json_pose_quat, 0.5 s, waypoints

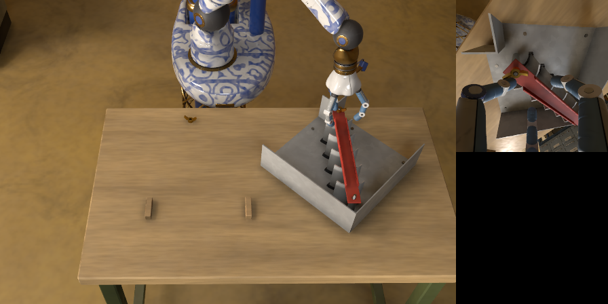R 400 357 997, 18 7 -98, 95 25 19, 66, tips 0 -37 145, 37 22 146, -37 22 145. Base. Camera 1424 13 2141, -62 2 -79, 2 100 1
{"arm": {"position": [0.400, 0.357, 0.997], "rotation": [0.053, 0.605, 0.790, 0.082], "gripper": 0.066, "thumb": [0.000, -0.037, 0.145], "index": [0.037, 0.022, 0.146], "middle": [-0.037, 0.022, 0.145]}, "base": [0.000, 0.000, 0.000]}

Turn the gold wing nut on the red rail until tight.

{"arm": {"position": [0.400, 0.392, 0.996], "rotation": [0.053, 0.604, 0.792, 0.079], "gripper": 0.071, "thumb": [0.000, -0.045, 0.146], "middle": [-0.038, 0.021, 0.145]}}
